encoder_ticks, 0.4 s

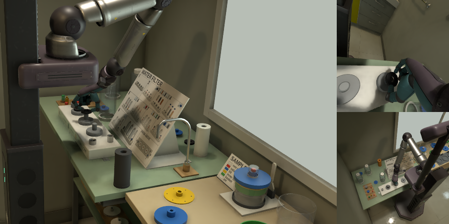R joints -4 73 30 119 3 14 -128, 197 224 94, 0 0 -100, -82 57 0, 23, tips 16 20 107, 17 73 107, 6 44 67, -10 41 60, -21 40 55. Torso joints 885. Base. Camera -294 -1384 744, 45 82 -35, 89 -45 8
2008,2878,2393,3405,2077,2207,591,23,16,20,107,17,73,107,6,44,67,-10,41,60,-21,40,55,885,0,0,2048

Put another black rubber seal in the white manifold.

2002,2908,2383,3389,2067,2191,586,20,16,22,106,17,70,106,6,44,67,-10,41,60,-21,40,55,885,0,0,2048
